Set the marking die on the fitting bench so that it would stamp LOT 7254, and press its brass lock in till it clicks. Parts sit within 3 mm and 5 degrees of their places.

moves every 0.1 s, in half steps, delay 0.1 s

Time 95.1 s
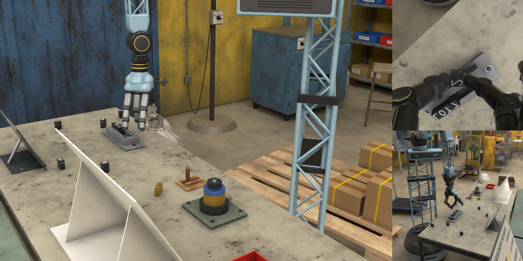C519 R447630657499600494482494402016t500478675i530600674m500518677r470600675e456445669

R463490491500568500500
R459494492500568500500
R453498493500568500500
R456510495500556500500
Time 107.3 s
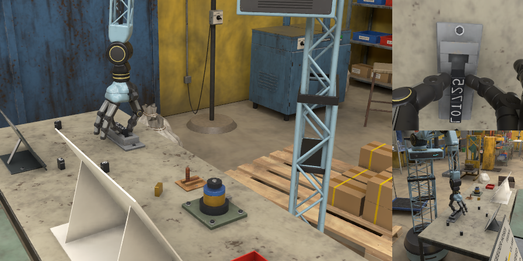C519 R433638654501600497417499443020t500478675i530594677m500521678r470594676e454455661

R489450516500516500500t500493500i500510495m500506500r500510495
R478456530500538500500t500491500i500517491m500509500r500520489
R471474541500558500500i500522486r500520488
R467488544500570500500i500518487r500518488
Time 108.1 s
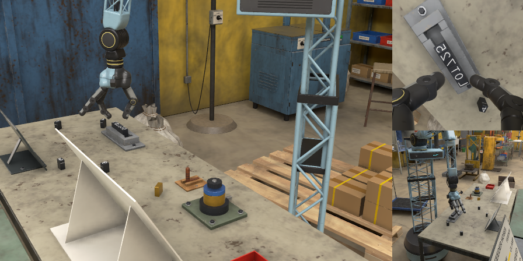C519 R424628665498600498400498504039t500468675i530623659m500530678r470622659e456447665

R475502532502572502500i500503497
R477500532502572502500i500503497
R477502532502572500500i500503497
R474502529502570500500e504522452
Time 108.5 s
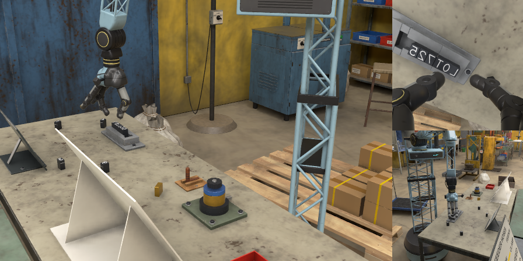C519 R419629672497600500415497553039t500468675i530619662m500530678r470624657e456449661

R474502529502570500500i500503497
R475500532502572500500i500503497
R475500536504572501500
R474504538504572499500
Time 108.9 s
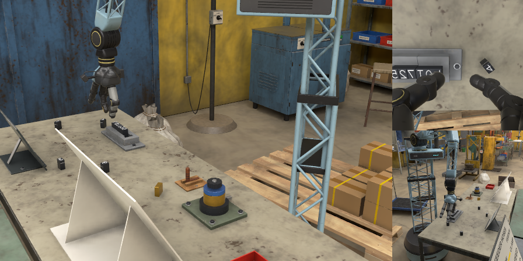C519 R414629678498600502452497588039t500468675i530616664m500530678r470624657e456454652

R470504537502572498500
R467506542502572500500i500506495
R464510546502568500500
R475526534502548500500
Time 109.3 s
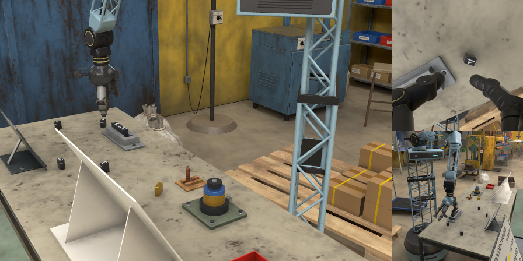C519 R408629686500600504501496600039t500468675i530616665m500530678r470624657e456462645

R489538516502526500500i500505496
R497532504i500505496
Ri500505496
Ri500504496
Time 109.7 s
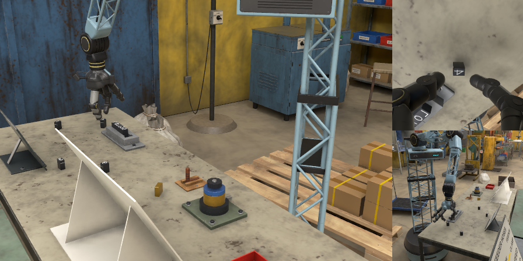C519 R405635690502600505525495597039t500468675i530620661m500530678r470624657e455471644

R502498500500500500500
hold
hold
R501522504500498500500t500503500m500497500
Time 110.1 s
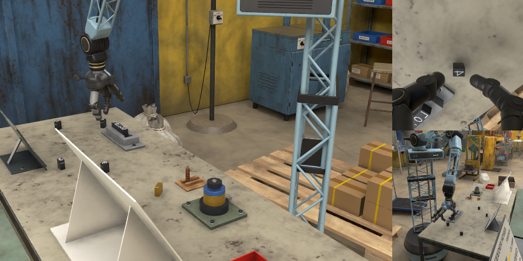C519 R405635690501600505525495597039t500468675i530624657m500530678r470624657e455471644

R499542506500496500500t500504500m500496500e495536503
R501544506500496500500e495536505
R498524502t500504500m500496500
R500510502t500504500m500496500
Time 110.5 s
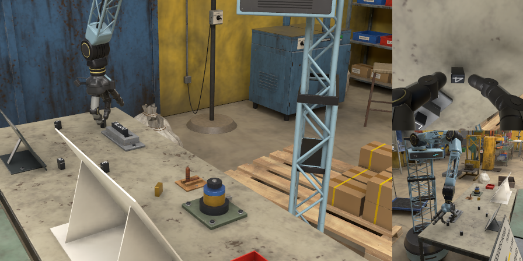C519 R405642691502600505523495597033t500471675i530624657m500527678r470624657e454477645

R500502500t500504500m500496500
Rt500504500m500496500
Rt500504500m500496500
Rt500504501m500496501
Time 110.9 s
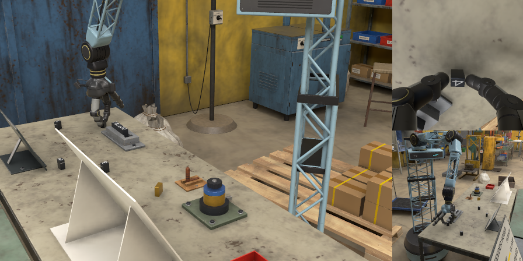C519 R404643691501600505523495597024t500475675i530624657m500522678r470624657e454478646

Rt500504500m500496500
Rt500499500m500499500
Rt500504498i500498502m500492497r500498501
Rt500509496i500493506m500485493r500494505
Rt500513495i500493506m500480491r500493506
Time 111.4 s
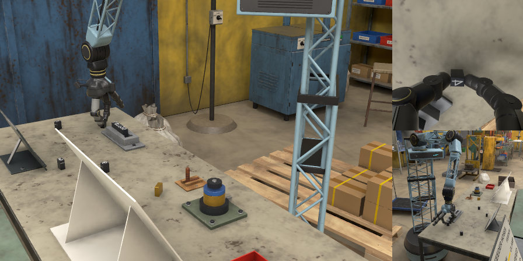C519 R405643691501600505523495597018t500477675i530624658m500519678r470623659e454478646

Ri500492506m500482492r500492506
R502482500500496500500i500492506m500482493r500492506
R502454500500490500500i500492506r500492506
R506430491500474500500i500492505r500492505
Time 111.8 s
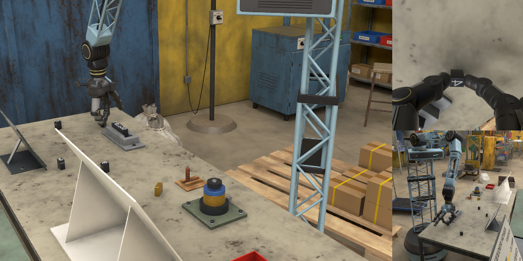C519 R405641691501600505521495598016t500478675i530614666m500518677r470613666e454477646

R516424479500450500500i500492505r500492505
R527438465500434500500i500492505r500492505
R533458456500428500500i500492505r500492505e515428505
R536476452500428498500i500492504r500493504
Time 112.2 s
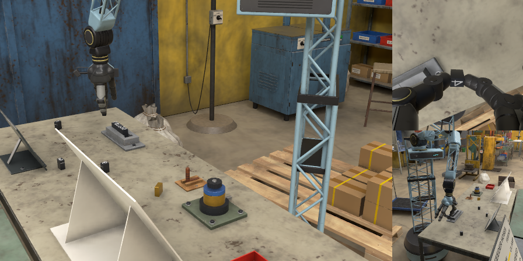C519 R408628686498600505486494599016t500478675i530604672m500518677r470604672e456460647

R536488452500428498500
R536494454498428498500
R535498458498430498500i500497501r500498500
R533498458498430500500
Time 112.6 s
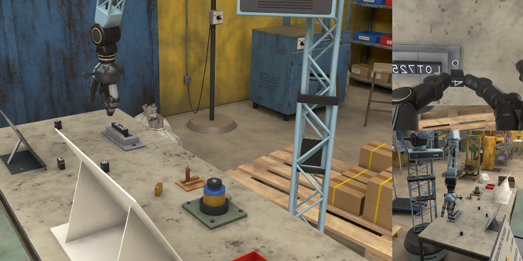C519 R416625676497600504439494579016t500478675i530597675m500518677r470598675e458451650

R533500456500428500500i500498501r500498501
R531500455498428500500r500498501
R533500456498428500500
R535500458498430500500
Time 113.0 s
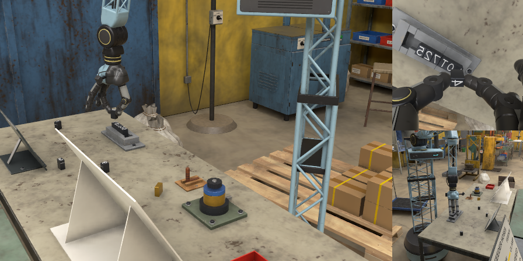C519 R422625667495600502408495539016t500478675i530595676m500518677r470596676e458445656

R535498456500430500500
R536498452500430498500
R537498448500428500500
R541504447498428500500
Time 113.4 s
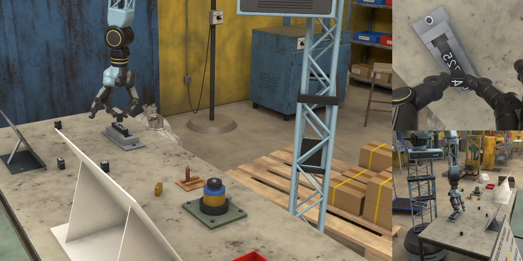C519 R429625658495600500401495489016t500478675i530595676m500518677r470595676e458443659

R544508445498430500500
R535522458500442498500
R514540482500464500500
R500542500500484500500
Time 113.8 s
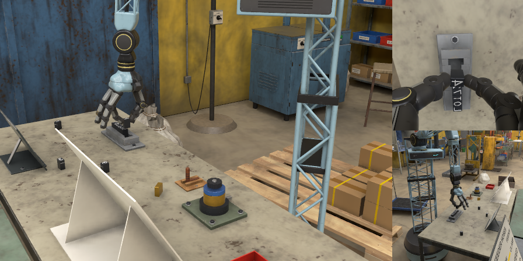C519 R437628648496600498415495447016t500478675i530595676m500518677r470595676e459444657

hold
hold
R500498500
hold
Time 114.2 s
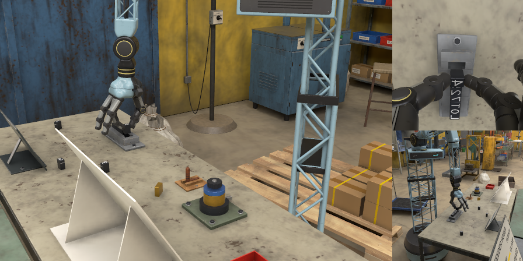C519 R436633649496600497418495444016t500478675i530595676m500518677r470595676e457449657

hold
hold
hold
R500498500
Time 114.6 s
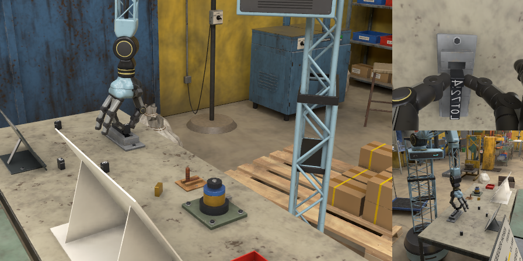C519 R436633649496600497417495444016t500478675i530595676m500518677r470595676e457449657

R500498502500498500500
hold
hold
hold
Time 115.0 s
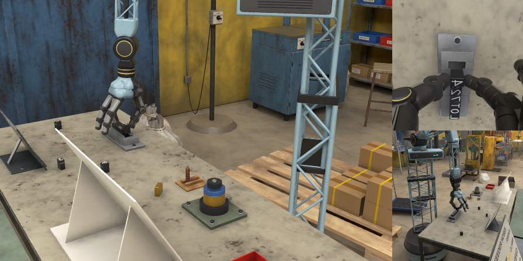C519 R436633649496600497418495443016t500478675i530595676m500518677r470595676e457449658

R500502502
R499506504500500498500
R499510504
R500510502
R500512500
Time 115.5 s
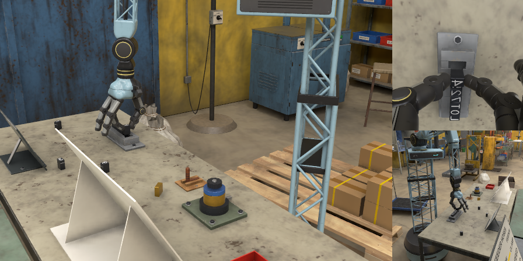C519 R436634650497600497418496443016t500478675i530595676m500518677r470595676e456450658

R500510500
R500512502
R499510504
R499510504
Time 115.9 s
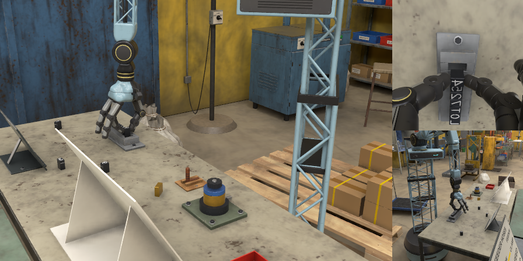C519 R436637650497600497418496443016t500478675i530595676m500518677r470595676e455452658

R500506502
hold
R500500502
hold
hold
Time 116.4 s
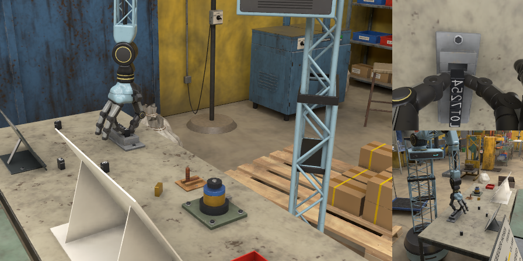C519 R436638650497600497418496443016t500478675i530595676m500518677r470595676e455454658

R500500500t500507498m500490497
R500502500t500501500m500499500
Rt500499500m500501500
R500498502
